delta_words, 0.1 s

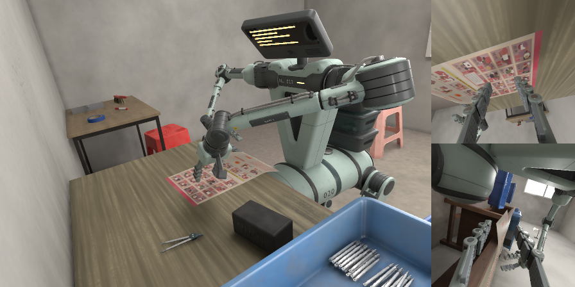R 35 448 1046, 53 21 -83, 14 -98 -15, 52. L -81 404 743, -28 80 53, -89 -1 -45, 50. Camera 454, -5 38 92, 99 13 0

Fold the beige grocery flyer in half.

R right 1 down 5 tipaway 1 cw 2 tipright 2 L right 17 down 3 near 35 tipaway 2 ccw 3 tipleft 1
